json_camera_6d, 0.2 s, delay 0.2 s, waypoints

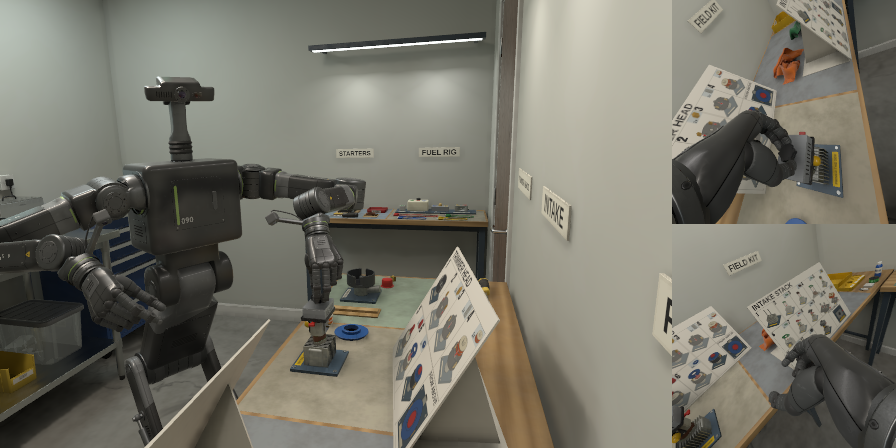R -328 161 845, 81 50 32, 25 19 -95, 28, tips 15 17 124, 15 77 125, 6 44 74, -10 40 66, -21 39 59. L -42 163 1061, 1 98 19, -29 -18 94, 22, tips 16 -28 124, 23 -66 125, 6 -65 125, -9 -40 60, -21 -39 55. Base. Camera 1420, -3 -98 -20
{"right": {"position": [-0.328, 0.161, 0.845], "rotation": [0.534, -0.845, -0.031, 0.252, 0.194, -0.948], "gripper": 0.028, "thumb": [0.015, 0.017, 0.124], "index": [0.015, 0.077, 0.125], "middle": [0.006, 0.044, 0.074], "ring": [-0.010, 0.040, 0.066], "little": [-0.021, 0.039, 0.059]}, "left": {"position": [-0.042, 0.163, 1.061], "rotation": [-0.956, 0.061, -0.286, -0.293, -0.181, 0.939], "gripper": 0.022, "thumb": [0.016, -0.028, 0.124], "index": [0.023, -0.066, 0.125], "middle": [0.006, -0.065, 0.125], "ring": [-0.009, -0.040, 0.060], "little": [-0.021, -0.039, 0.055]}, "base": [0.000, 0.000, 0.000]}

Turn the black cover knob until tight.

{"right": {"position": [-0.329, 0.162, 0.844], "rotation": [0.533, -0.845, -0.031, 0.252, 0.194, -0.948], "gripper": 0.028, "thumb": [0.015, 0.017, 0.124], "index": [0.015, 0.077, 0.125], "middle": [0.006, 0.044, 0.073], "ring": [-0.010, 0.041, 0.065], "little": [-0.021, 0.039, 0.058]}, "left": {"position": [-0.042, 0.163, 1.059], "rotation": [-0.902, -0.073, 0.425, 0.431, -0.164, 0.887], "gripper": 0.007, "thumb": [0.016, -0.044, 0.120], "index": [0.022, -0.058, 0.123], "middle": [0.006, -0.057, 0.123], "ring": [-0.009, -0.041, 0.058], "little": [-0.021, -0.040, 0.052]}, "base": [0.000, 0.000, 0.000]}
